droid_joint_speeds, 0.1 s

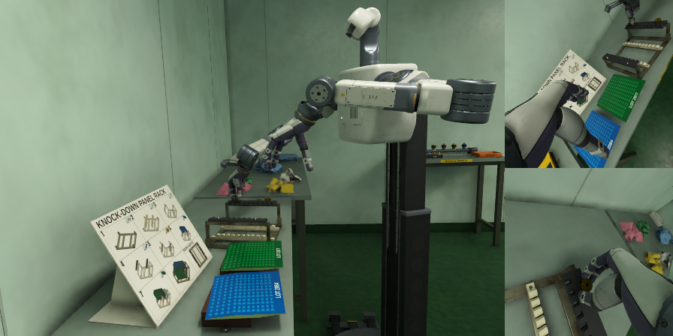R joints 44 43 -67 98 27 -105 124, 514 -309 951, 0 1 -100, 24 -97 -1, 20, tips 15 28 124, 24 62 126, 6 63 126, -10 43 56, -22 42 51. L joints 55 77 -51 116 96 -61 -17, 476 294 1174, 0 0 -100, -64 77 0, 96, tips 15 12 123, 21 -106 124, 4 -106 125, -13 -107 122, -28 -104 102. Torso joints 871. Base. Camera 816 1234 1336, -24 -96 -16, -97 25 -5

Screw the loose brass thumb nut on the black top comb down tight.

[0.00, 0.11, -0.07, 0.14, -0.07, 0.19, -0.22, 0.94, -0.005, -0.036, 0.006, 0.004, 0.021, 0.006, 0.000, 0.021, 0.005, 0.000, 0.000, 0.000, 0.000, 0.000, 0.000, 0.00, 0.00, 0.00, 0.01, 0.00, 0.00, 0.01, 0.00, 0.000, 0.000, 0.000, 0.000, 0.000, 0.000, 0.000, 0.000, 0.000, 0.000, 0.000, 0.000, 0.000, 0.000, 0.000, 0.000, 0.000, 0.000, 0.00]
